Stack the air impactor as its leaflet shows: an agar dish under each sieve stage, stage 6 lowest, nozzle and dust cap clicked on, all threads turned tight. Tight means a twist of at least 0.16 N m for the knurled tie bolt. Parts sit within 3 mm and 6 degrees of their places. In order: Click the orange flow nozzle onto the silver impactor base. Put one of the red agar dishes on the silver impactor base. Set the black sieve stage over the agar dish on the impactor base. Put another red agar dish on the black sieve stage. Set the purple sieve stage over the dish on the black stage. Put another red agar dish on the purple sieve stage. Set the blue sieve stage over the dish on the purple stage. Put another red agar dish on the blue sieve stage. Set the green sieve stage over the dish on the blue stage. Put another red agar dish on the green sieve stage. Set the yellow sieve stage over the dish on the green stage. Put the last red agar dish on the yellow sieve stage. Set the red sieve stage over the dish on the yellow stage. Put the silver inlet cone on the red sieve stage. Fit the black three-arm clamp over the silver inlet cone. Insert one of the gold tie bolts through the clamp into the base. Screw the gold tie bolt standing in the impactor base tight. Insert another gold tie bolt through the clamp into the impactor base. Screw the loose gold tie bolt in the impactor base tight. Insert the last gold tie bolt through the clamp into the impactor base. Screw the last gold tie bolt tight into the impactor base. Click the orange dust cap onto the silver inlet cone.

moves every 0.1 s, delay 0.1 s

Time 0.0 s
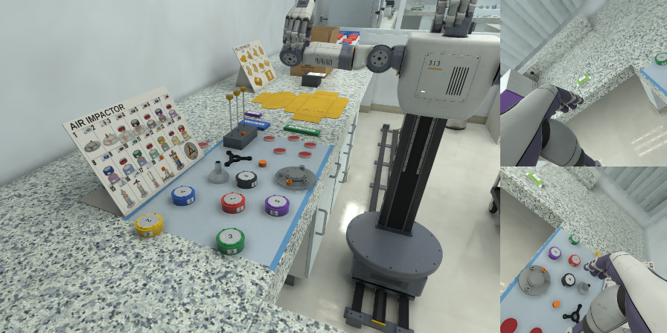C530 R541539516500600500459500409096t515488623i521606624m504606625r487607622l472604602e543555589 L605515443500600500541500591096t515512623i521394624m504394625r487393622l472396602e693499457

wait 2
R500501499
R501503498499500499500
R502505496499500498500
R502507493498500497500
R503509491498499497500
R505511489497499496500e497512494
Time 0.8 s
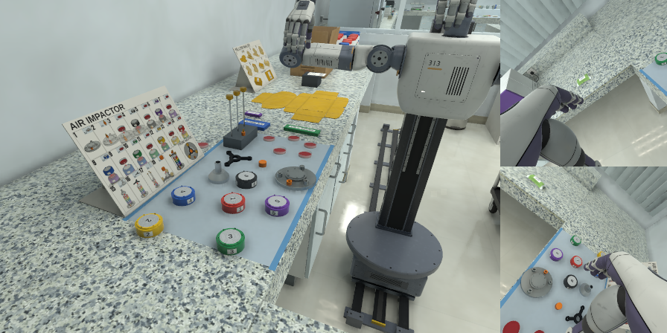C530 R541541514503600498459500409096t515488623i521606624m504606625r487607622l472604602e543556588 L605515443500600500541500591096t515512623i521394624m504394625r487393622l472396602e693499457

R507512487497499496500e497513491
R510511483497498495500e496514489
R513512480497497495500e496514487
R516512478496496495500e496515484
R519512475496495495500e496514482
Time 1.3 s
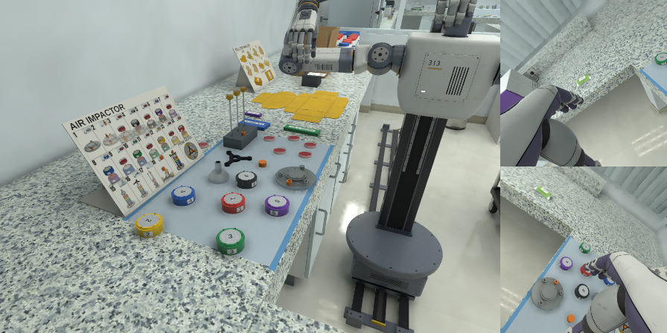C530 R546547506511599493461498408096t515488623i521606624m504606625r487607622l472604602e541563584 L605515443500600500541500591096t515512623i521394624m504394625r487393622l472396602e693499457

R523510473496494495500e496511479
R528509471496493495500e496510475
R534507470496492495500e496508471
R538505470497491496500e496504469
R542504470497491497500e496502469
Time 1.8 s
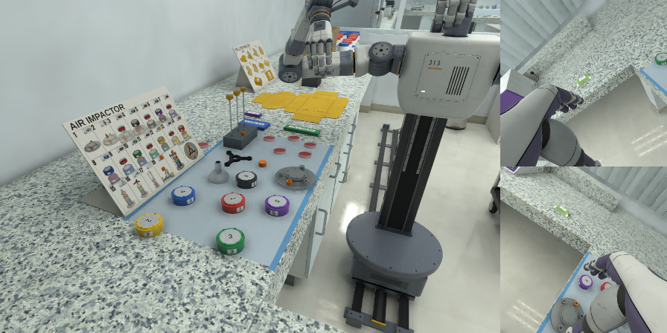C530 R559552491520597488472494404096t515488623i521606624m504606625r487607622l472604602e539569572 L605515443500600500541500591096t515512623i521394624m504394625r487393622l472396602e693498457

R545502472497490498500e497497468
R548501475498489500500e497492469
R550501479499489501500e499487467
R550502482499490502500e500483470
R549502486499490502500e501481473
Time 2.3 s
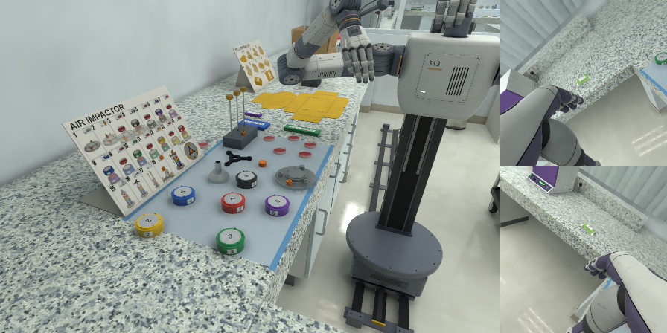C530 R583553477524597489490491401096t515488623i521606624m504606625r487607622l472604602e537566554 L605515443500600500541500591096t515512623i521394624m504394625r487393622l472396602e693499457

R547503490500490504500e502478472
R544505493501491505500e504476475
R540507496501492505500e505475478
R536508498501493505500e506473482
R531509501501494506500e506474485
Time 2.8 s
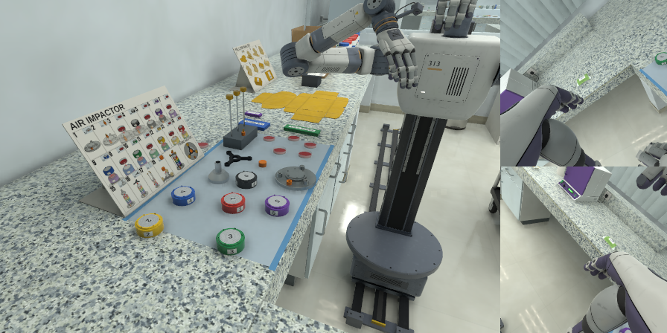C530 R607556471517598494508493401096t515488623i521606624m504606625r487607622l472604602e538554540 L605515443500600500541500591096t515512623i521394624m504394625r487393622l472396602e693499457

R526509502501495506500e507474488
R522509503501496506500e508475489
R518509503501497506500e507477491
R514509503501497505500e508480493
R510508503502498505500e506483495
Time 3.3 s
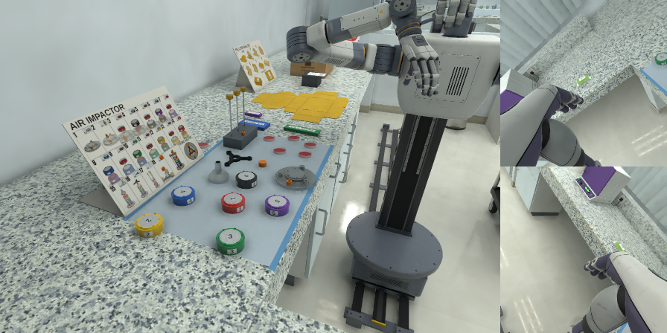C530 R620561472506600498517497402096t515488623i521606624m504606625r487607622l472604602e542540533 L605515443500600500541500591096t515512623i521394624m504394625r487393622l472396602e693499457

R507507503501499504500e505486497
R505504502e504491498
R503503501500499501500e502494500
hold
hold
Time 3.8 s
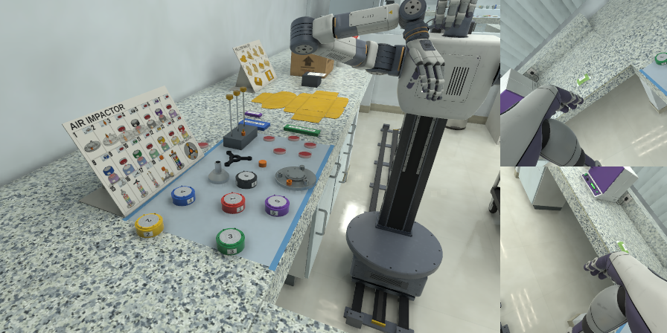C530 R624564473500600500520500402096t515488623i521606624m504606625r487607622l472604602e544534531 L605515443500600500541500591096t515512623i521394624m504394625r487393622l472396602e693499457

hold
B500500498
B502500492
B504500483
B505500474
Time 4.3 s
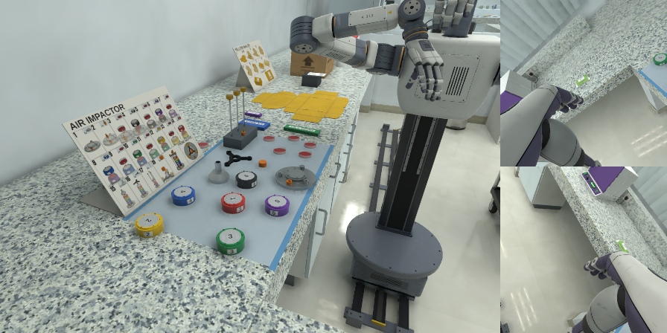C530 R623564474500600500518500402096t515488623i521606624m504606625r487607622l472604602e544533532 L604515443500600500543500590096t515512623i521394624m504394625r487393622l472396602e692499457

B506500466
B508501459
B510501452
B512501445
B514502438
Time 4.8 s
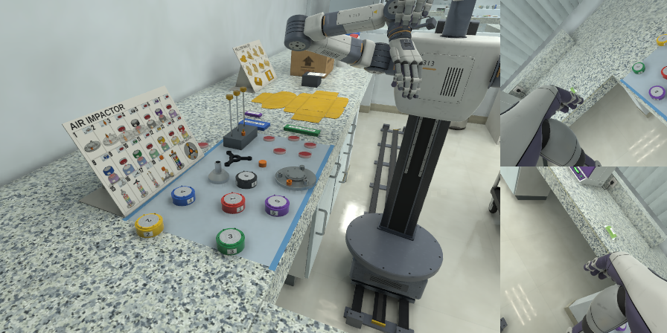C530 R610564479500600500504500400096t515488623i521606624m504606625r487607622l472604602e541533547 L587515452500600500556500583096t515512623i521394624m504394625r487393622l472396602e678499453

B515503433
R500500500 B516504429
B517505424
B517506421
B517507418
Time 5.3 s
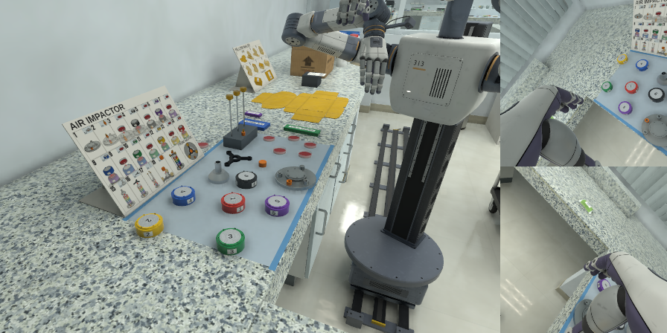C530 R592564491500600499477500403096t515488623i521606624m504606625r487607622l472604602e543533574 L562515471500600500575500566096t515512623i521394624m504394625r487393622l472396602e651499448

B518509417
B518510416
B517511417
B515512417
B514512420
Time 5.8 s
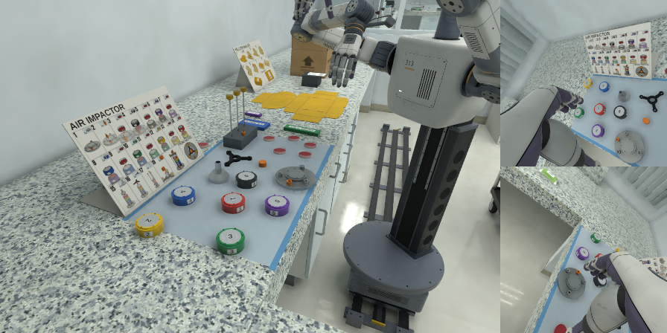C530 R577564509500600499448500414096t515488623i521606624m504606625r487607622l472604602e556533603 L543516499500600500592500539096t515512623i521394624m504394625r487393622l472396602e620499450

B512512424
B511513427
B510512432
B508511437
B507510442
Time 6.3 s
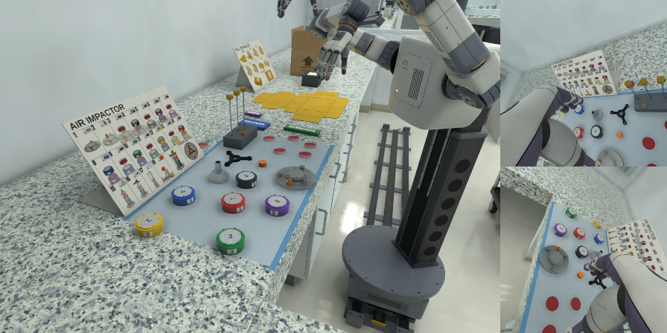C530 R572564527500600499427500432096t515488623i521606624m504606625r487607622l472604602e578533624 L537515527500600500599500513096t515512623i521394624m504394625r487393622l472396602e597499459

B506509449
B504509456
B503507464
B502505472
B501503480
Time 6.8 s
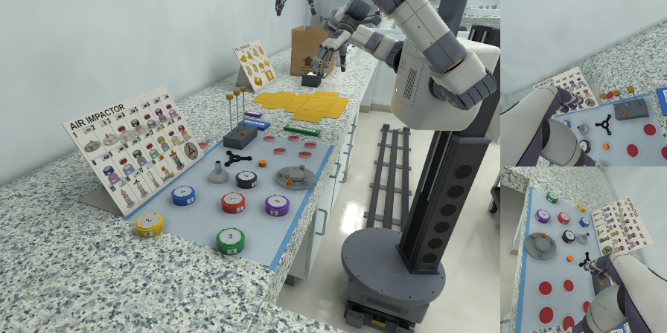C530 R573564538500600500417500445096t515488623i521606624m504606625r487607622l472604602e596533633 L538515544500600500600500496096t515512623i521394624m504394625r487393622l472396602e584499468

B501502488
hold
hold
hold
hold
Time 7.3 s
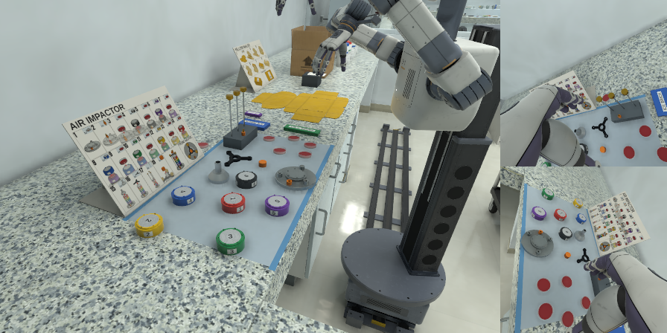C530 R573564540500600500415500447096t515488623i521606624m504606625r487607622l472604602e600533635 L538515547500600500600500493096t515512623i521394624m504394625r487393622l472396602e582499470

hold
hold
R500503500e500503500 L500503500e500503500
R500510500e500510500 L500510500e500510500
R500519500e500518500 L500518500e500518499
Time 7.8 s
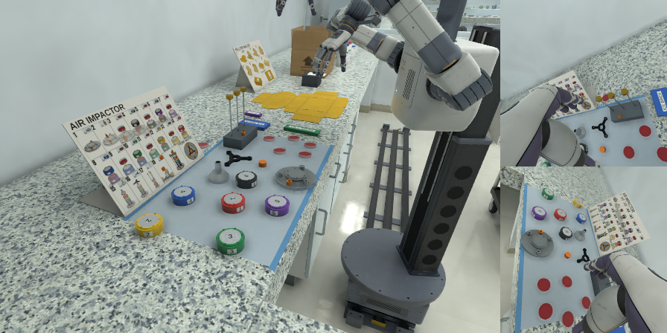C530 R573565540500600500415500447096t515488623i521606624m504606625r487607622l472604602e600534635 L539516547500600500600500493096t515512623i521394624m504394625r487393622l472396602e582499470

R500525500e500523500 L499525500e499523498
R499527500e500525500 L499528500e498524498
R500525500e500524500 L500526500e499523499
R500522500e500522500 L500521500e500522500
R500521500e500521500 L500520500e500521500
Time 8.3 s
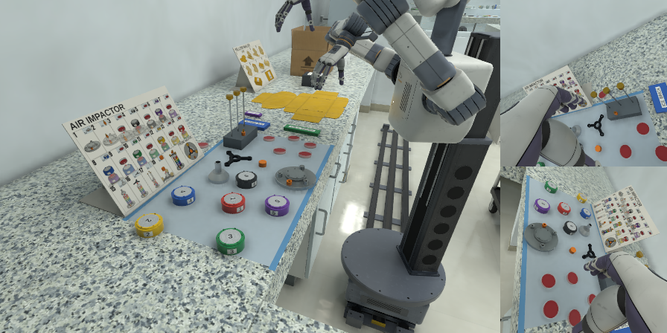C530 R573578540500600500415500447096t515488623i521606624m504606625r487607622l472604602e600545635 L538530547500600500600500493096t515512623i521394624m504394625r487393622l472396602e582510469

R500520500e500521500 L500520500e500521500
R500518500e500520500 L500518500e501520501
R500512500e500516499 L500512500e503517503
hold
hold
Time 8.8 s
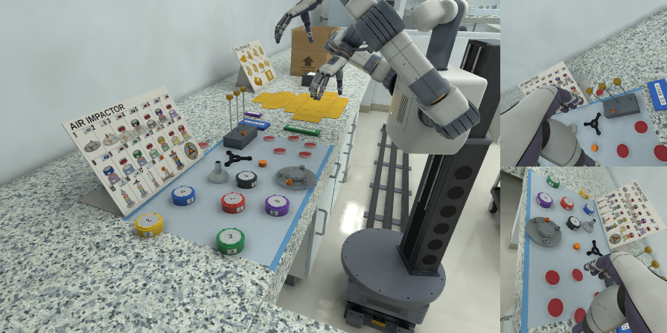C530 R573587540500600500415500447096t515488623i521606624m504606625r487607622l472604602e600556635 L538538547500600500600500493096t515512623i521394624m504394625r487393622l472396602e582521470

hold
hold
hold
hold
Li501500500r500505501
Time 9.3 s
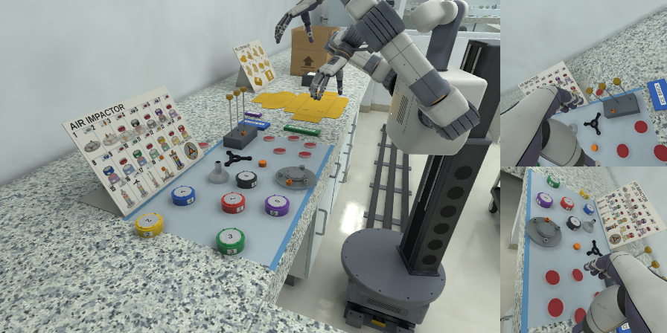C530 R573586540500600500415500447096t515488623i521606624m504606625r487607622l472604602e600556635 L538538547500600500600500493096t515512623i521394624m504394625r487393622l472396602e582521470

Lm501500500r500528499l501515506
Li502500500m502500500r501560477l505546502
Lr502558452l507563477
Lr505532448l506546454
Lr503507469l504517460
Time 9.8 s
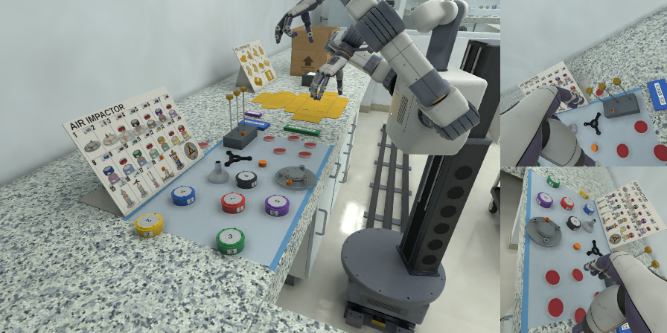C530 R573586540500600500415500447096t515488623i521606624m504606625r487607622l472604602e600556635 L538538547500600500600500493096t515512623i523395624m506394625r490458587l477455593e582521470

Lr500500490l501501482
Lr500500498l500499494
L499502499t500491501i501512501m500509500r499500498l500500496
L497506496500501500500t500488501i501515501m500512500
L493511494500503501500t500487501i500513500m500512500
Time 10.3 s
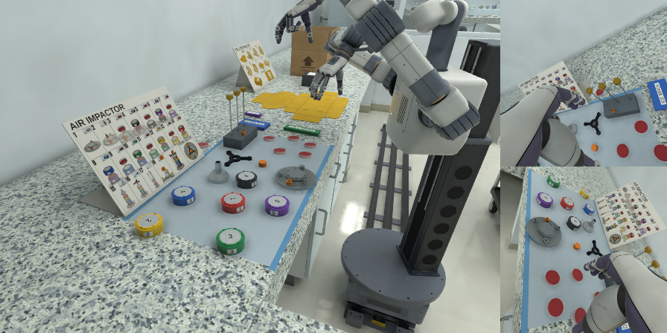C530 R573586540500600500415500447096t515488623i521606624m504606625r487607622l472604602e600556635 L538538547500600500600500493092t515507624i524402626m506399625r490460567l478461561e582521470

L489517491500504501500t500488500i500511500m500512500
L486522490500505501500t500487500i500512500m500512500
L483528489500505501500t500488500i500512500m500512500
L481531489500505501500t500488500i500512500m500512500
L480534490500505500500t500490500i500511500m500512500e487517481
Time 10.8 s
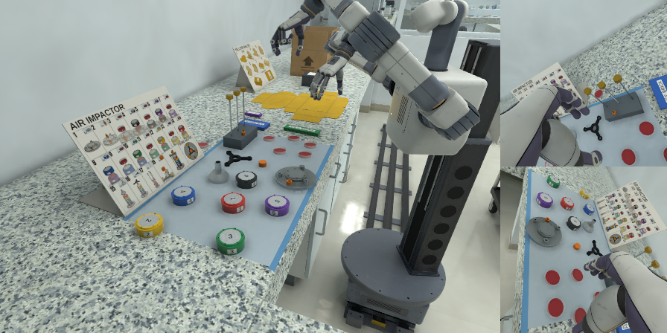C530 R573586540500600500415500447096t515488623i521606624m504606625r487607622l472604602e600556635 L531550542498600500599502485053t515488624i524422625m506418625r490460566l478461560e576527462

L479535491501505501500t500491500i500505500m500511500e488517483
L478537493501505501500t500492500i500504500m500505500
L478537494500505501500t500497500m500504500
L478537496500505501500t500500499i500501500m500501500
L478537497500504501500t501491498i499506499m500506498r500500499l501499498
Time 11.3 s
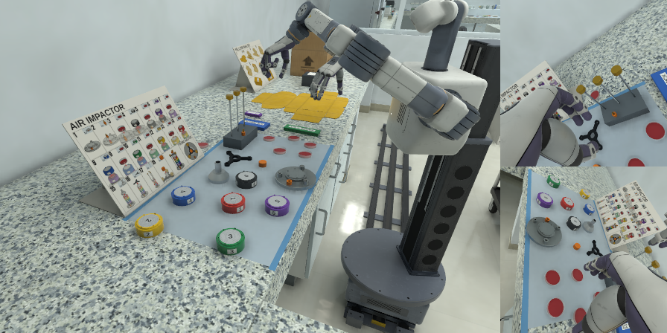C530 R573586540500600500415500447096t515488623i521606624m504606625r487607622l472604602e600556635 L520569538497600501597503475031t515476624i524431625m506431625r490460566l478461560e569537454

L479536499501504501500t500497500i500502500m500502500r500499500l501500500e490520495
L478537500501505501500t501491499i499505499m500504499r500500498l500499498e491520496
L478537501501505501500t499503501i500497500m501497501r500500501l500500501e491521498
L478537502500505501500
L479536504500505502500t499505501m500497501
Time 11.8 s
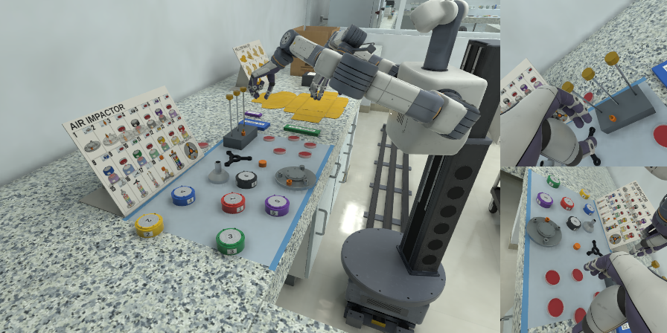C530 R573586540500600500415500447096t515488623i521606624m504606625r487607622l472604602e600556635 L508588539496600502594505467023t515471624i523434625m506433625r490460565l479461559e564548452

L479536506500505502500
L479536508501505501500
L480536509501505501500e494522509
L481535509501505501500e495519511
L483531509501505502500
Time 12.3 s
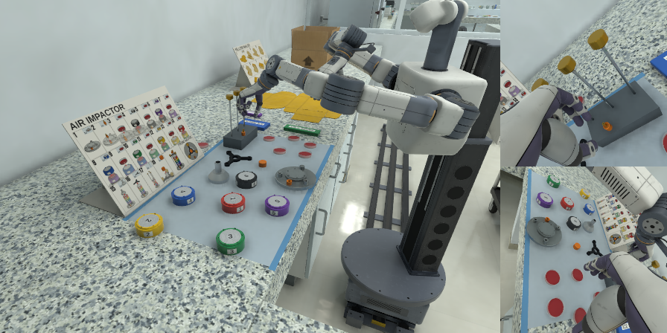C530 R573587540500600500415500447096t515488623i521606624m504606625r487607622l472604602e600556635 L497607543494600503591506459028t515474624i523431625m506431626r490460566l479461560e560561456

L486527509501505502500
L489522507500504501500
L493517506500503501500
L496511504500502501500
L498505501
